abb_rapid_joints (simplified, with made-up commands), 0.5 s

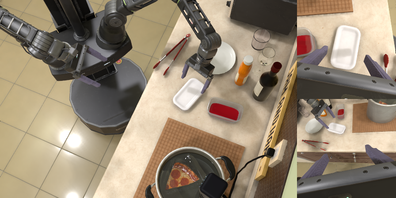R joints -12 -16 20 117 8 51 -30, 397 14 306, 38 55 -74, 82 -58 0, 110. L joints 68 35 63 81 -30 75 -75, 534 390 90, 15 -34 -93, -93 -37 -1, 110. Torso joints 547. Camera 1089 29 1491, -38 9 -92, 42 91 -8
T_ROB_R: MoveAbsJ [-12.1,-15.9,19.9,116.5,7.6,50.9,-29.8], v10, fine, tool0;
T_ROB_R: g_MoveTo 110.0;
T_ROB_L: MoveAbsJ [67.8,34.7,63.4,80.6,-30.1,74.9,-74.9], v10, fine, tool0;
T_ROB_L: g_MoveTo 109.9;
Set_torso [546.9];

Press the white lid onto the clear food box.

T_ROB_L: MoveAbsJ [65.9,37.0,60.6,84.1,-32.3,69.6,-72.6], v100, fine, tool0;
